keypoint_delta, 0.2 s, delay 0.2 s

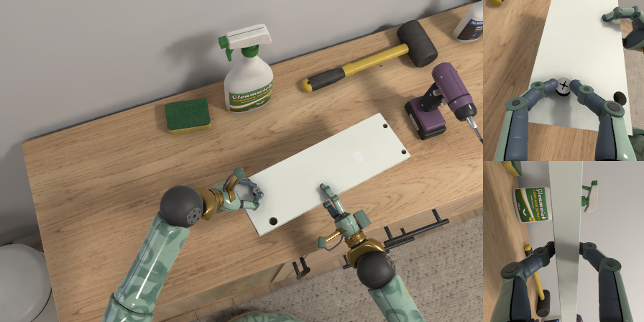R 154 841 244, -52 -9 85, 5 -100 -8, 8, tips 0 -10 95, 0 9 96. L 28 818 235, 69 64 34, 54 -14 -83, 9, tips 0 11 96, 0 -9 96. Camera 970, 0 94 34, 100 0 0

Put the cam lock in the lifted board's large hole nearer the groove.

R500500500500491499499506500t500529478i500463452 L498501500495502508505499493t500491497i500512495
